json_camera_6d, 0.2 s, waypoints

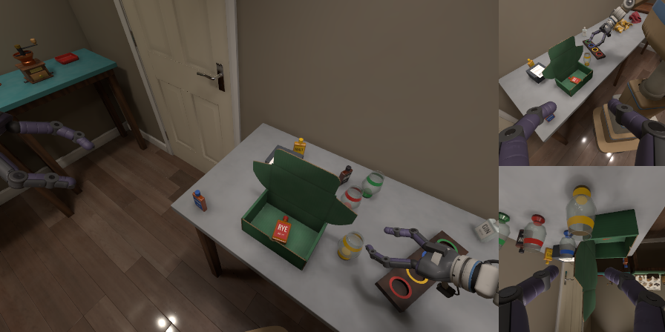R 324 182 569, -48 -10 87, -81 44 -40, 60, tips 0 -39 146, 0 38 147. L -286 -8 379, 79 33 51, 13 73 -67, 68, tips 0 42 147, 0 -42 147. Base. Head -11 48. Camera 1595, 0 -67 -74
{"right": {"position": [0.324, 0.182, 0.569], "rotation": [0.343, 0.893, 0.292, -0.806, 0.439, -0.397], "gripper": 0.060, "thumb": [0.000, -0.039, 0.146], "index": [0.000, 0.038, 0.147]}, "left": {"position": [-0.286, -0.008, 0.379], "rotation": [0.597, -0.598, -0.535, 0.127, 0.728, -0.673], "gripper": 0.068, "thumb": [0.000, 0.042, 0.147], "index": [0.000, -0.042, 0.147]}, "base": [0.000, 0.000, 0.000], "head": [-0.197, 0.832]}

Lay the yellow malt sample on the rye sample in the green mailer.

{"right": {"position": [0.323, 0.183, 0.568], "rotation": [0.342, 0.893, 0.291, -0.806, 0.438, -0.397], "gripper": 0.060, "thumb": [0.000, -0.039, 0.146], "index": [0.000, 0.038, 0.147]}, "left": {"position": [-0.286, -0.008, 0.379], "rotation": [0.596, -0.599, -0.536, 0.126, 0.728, -0.673], "gripper": 0.068, "thumb": [0.000, 0.042, 0.147], "index": [0.000, -0.042, 0.147]}, "base": [0.000, 0.000, -0.006], "head": [-0.197, 0.832]}
